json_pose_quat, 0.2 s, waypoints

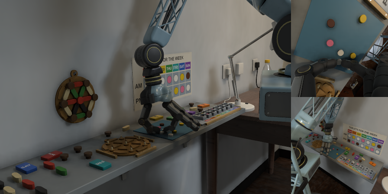R 499 -22 11, -15 -1 -99, -98 -10 15, 10, tips 0 -19 158, 30 122 160, 0 14 161, -30 125 157. Camera 169 947 340, 37 -91 -19, -93 -37 -4
{"arm": {"position": [0.499, -0.022, 0.011], "rotation": [0.055, 0.741, -0.668, -0.050], "gripper": 0.010, "thumb": [0.000, -0.019, 0.158], "index": [0.030, 0.122, 0.160], "middle": [0.000, 0.014, 0.161], "ring": [-0.030, 0.125, 0.157]}}

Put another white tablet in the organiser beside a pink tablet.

{"arm": {"position": [0.499, -0.022, 0.010], "gripper": 0.007, "thumb": [0.000, -0.018, 0.156], "index": [0.030, 0.123, 0.159], "middle": [0.000, 0.011, 0.158], "ring": [-0.030, 0.122, 0.159]}}
